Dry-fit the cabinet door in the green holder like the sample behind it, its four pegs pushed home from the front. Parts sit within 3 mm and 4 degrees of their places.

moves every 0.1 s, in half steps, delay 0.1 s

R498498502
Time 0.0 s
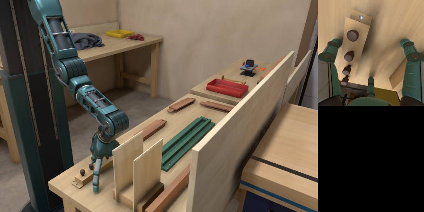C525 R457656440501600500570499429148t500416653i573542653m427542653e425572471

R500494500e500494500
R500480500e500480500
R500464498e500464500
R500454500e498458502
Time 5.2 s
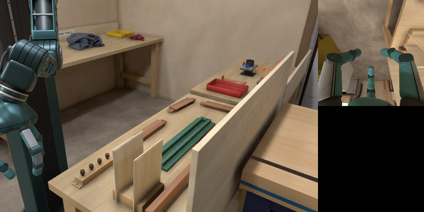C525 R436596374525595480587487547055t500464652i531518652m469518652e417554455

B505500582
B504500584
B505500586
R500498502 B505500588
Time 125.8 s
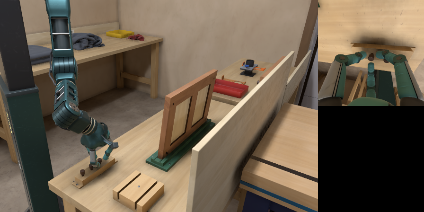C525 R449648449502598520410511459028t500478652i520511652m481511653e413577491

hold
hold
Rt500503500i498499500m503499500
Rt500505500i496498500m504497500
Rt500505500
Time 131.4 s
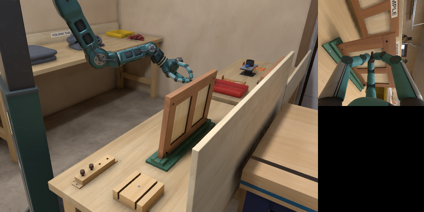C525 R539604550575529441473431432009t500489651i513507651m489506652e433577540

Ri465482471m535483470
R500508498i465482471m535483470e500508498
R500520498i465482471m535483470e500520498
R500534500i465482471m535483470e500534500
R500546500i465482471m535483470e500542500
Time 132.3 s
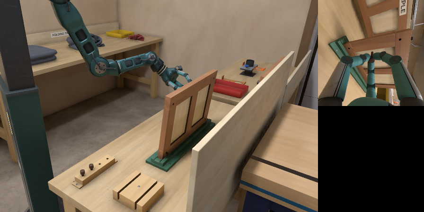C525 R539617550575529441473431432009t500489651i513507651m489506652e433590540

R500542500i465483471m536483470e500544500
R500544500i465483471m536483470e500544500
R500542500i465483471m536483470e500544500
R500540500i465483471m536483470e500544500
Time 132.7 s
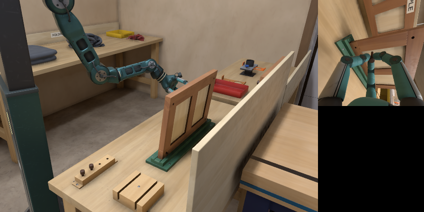C525 R539627550575529441473432432009t500489651i512507651m489506652e433599540

R500542500i465483471m536483470e500544500
R500544500i465483471m536483470e500544500
R500538500i465483471m536483470e500544500
R500524500i465483471m536483470e500538500
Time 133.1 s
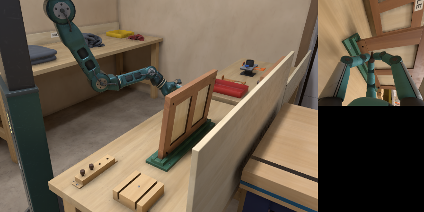C525 R539636550575529441473432432009t500489651i512507651m489506652e433609540

Ri465483471m536483470
Ri465483471m536483470
Ri465483471m536483470
Ri465483471m536483470
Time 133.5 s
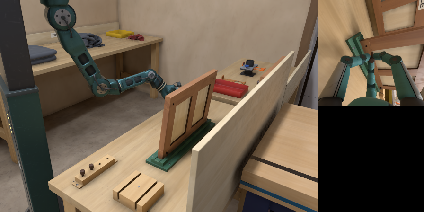C525 R539637550575529441473432432009t500489651i512507651m489506652e433611540

Ri465483471m536483469
R500504500i465483470m536483469
R504520498i465483470m536483469
R508536495502500500500i465483470m536483469
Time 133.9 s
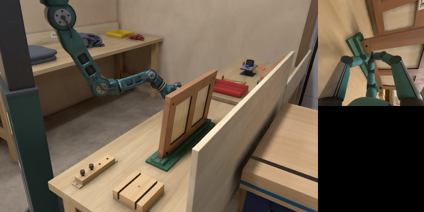C525 R539639550575529441473432432009t500489651i512507651m489506652e433611540

R519544485502498500500i465483470m536483469
R526544480i465483470m536483469
R526528480i465483470m536484469
R523512484i465483470m536484469
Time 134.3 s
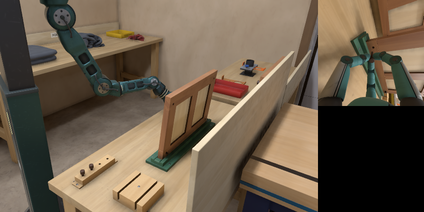C525 R544647546576529441473432432009t500489651i512507651m489506652e436610540

R515502491i465483470m536484469
R504500496i465483470m536484469
Ri465483470m536484469
Ri465483470m536484469
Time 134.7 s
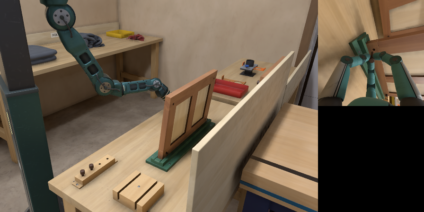C525 R545647545576529442473432432009t500489651i512507651m489506652e437609540

Ri465483470m536484469
Ri465483470m536484469
R500502502i464483470m536484469
Ri464483470m536484469
Ri464483470m536484469
Ri464483470m536484469
Ri464483470m536484469
Rt500524485i464483470m536484469
R502500500498500500500i464483470m536484469
R502502498496500498500i464483470m536484469
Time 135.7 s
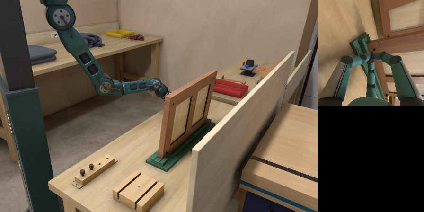C525 R545647545576529442473432432009t500489651i512507651m489506652e438609540

R504502498496500496500i464483470m536484469
R504502498496500496500i464483470m536484469
R504500498496498496500i464483470m536484469
R502502496496498496500i464483470m536484469
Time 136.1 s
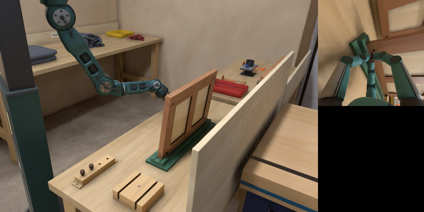C525 R546648545577526441472431434009t500489651i512507651m489506652e438609540

R502502496496500494500i464483470m536484469
R504502496496500494500i464483470m536484469
R504500498496500496500i464483470m536484469
R504502496496500496500i464483470m536484469
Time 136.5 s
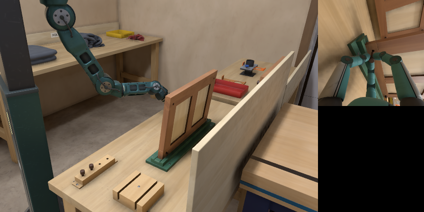C525 R547648544578521441469430435009t500489651i512507651m489506652e438609540

R504502496i464483470m536484469
R506500494498500496500i464483470m537484469
R508500495i464483470m537484469
R511500493i464483470m537484469
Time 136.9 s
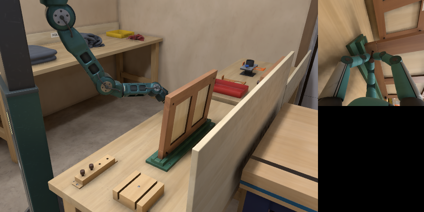C525 R548648543578518440467430436009t500489651i512507651m489506652e439608540

R511500493500498502500i464483470m537484469
R511500493t500523485i464483470m537484469
R513500489i464483470m537484469
R517500487i464483470m537484469
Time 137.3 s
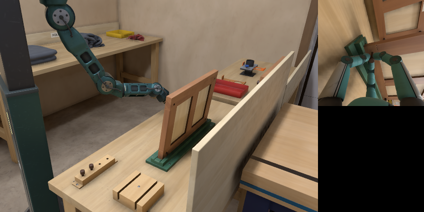C525 R549648543579518441469430436009t500489651i512507651m489506652e440608540

R519502487i465484471m536484469
R519502487i465484471m536484469
R519502487i465484471m536484469
R517502487i465484472m536484470
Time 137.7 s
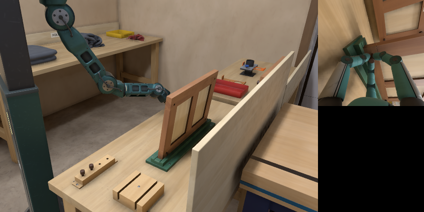C525 R551648542579518441469430436008t500489651i512507651m489506651e442607540

Ri465484472m536484470
Ri465484472m536484470
R509500493i465484472m536484470
Ri465484472m536484470
Rt500520488i469485477m531485476
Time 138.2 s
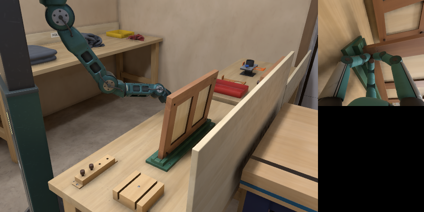C525 R552648541579518441469430436008t500489651i512507651m489506651e442607540

R504502496t500509496i486494493m515494492
R502504502t500499500i500500501m500500501
R500504502t500499500i501500500m499500500
Rt500498500i501500500m499501500
R496502504t500498500i501500499m499501499
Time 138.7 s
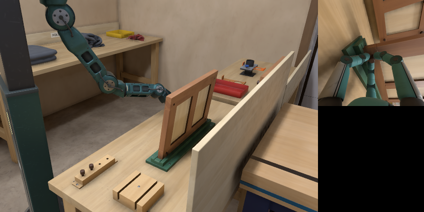C525 R552649541579518441468430436013t500488651i515508652m487508653e442607540

R487500507t500497500
R481502511t500497500
R481500511t500497500i500500499
R483500509t500499500
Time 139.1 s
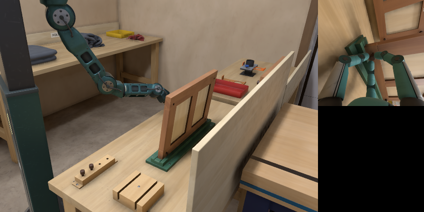C525 R549649543579518441469430436016t500485651i516509652m486508652e440608540

R485500509
Rt500499500i500500501m499501500
R496498504t500498501m498501500
R500498500
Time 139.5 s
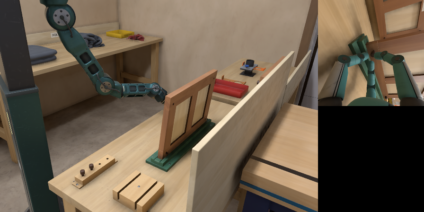C525 R547649544579518441469430436018t500483651i516509652m485508652e438609540

Rt500498501i500500501
hold
R500500500i501500500
Rt500504500i497498500m503498500
Rt500505500i496497500
hold
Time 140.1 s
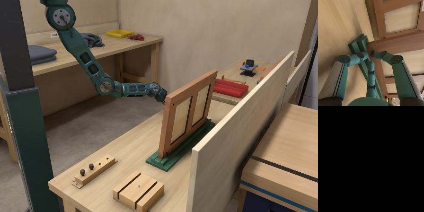C525 R547649544579518441469430436015t500485652i514508653m486508652e438609540

Rt500505500i496497500m503498500
Rt500505500i495497500m503498501
Rt500505500m503498501
Rt500505500i495497500m504498500
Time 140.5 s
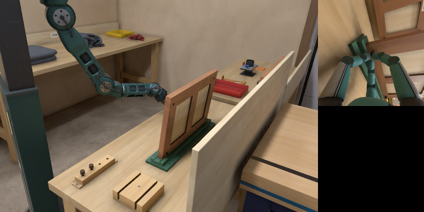C525 R547649544579518441469430436005t500490652i509505653m489506653e438609540

Rt500505500i495497500m505497500
R502500498m505497500
R506500494m505497500
R513498493t500505498i493496496m505497497
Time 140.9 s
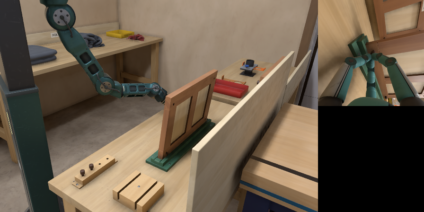C525 R547649544579518441469430436000t500492654i507504654m492505654e438609540

R515498491t500506497i493496496m506497496
R519498487
R521502485t500507497
R523504484t500506497
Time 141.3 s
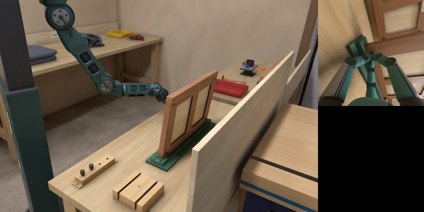C525 R549648543579518441468430436000t500493654i505503652m492504653e440608540

R523504482
R523502482502502500500t500505497
Ri495497498
R513502491
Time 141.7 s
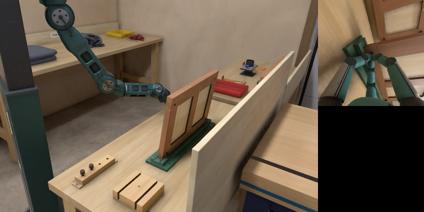C525 R551648542578518441468430436000t500492653i505503652m492505653e442607540

Rt500505497i496498498
hold
Rt500504497i497498498
R504502496t500503498i498499499m505497497
R487502509t500496499i504503500m499501498
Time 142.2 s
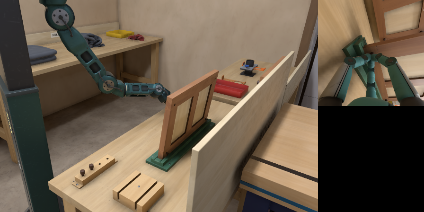C525 R551648542578518441468430436000t500492653i505503651m492505653e442607540

R463500509504506502500t500487500i513507501m491505499
R440494492514520505500t500483500i515509501m488507500
R430484465524534506500t500487500
R430482445530542506500t500494500i507504501
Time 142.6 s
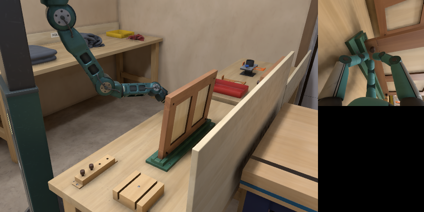C525 R542648541572524435464433435022t500479652i517510652m485509652e434611539

R433486429532546504500t500499500i502501500
R435488423534548504500t500501500
R433488421536548503500
R429486421534548500500i499500500
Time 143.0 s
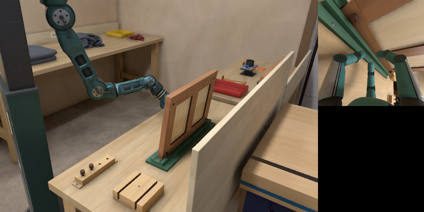C525 R527645526548544424445448435030t500476652i521512653m481511653e428614534

R428486419534548498500t500501500
R430486417534548496500
R428486415532548496500t500501500i499499500
R428486413530548494500
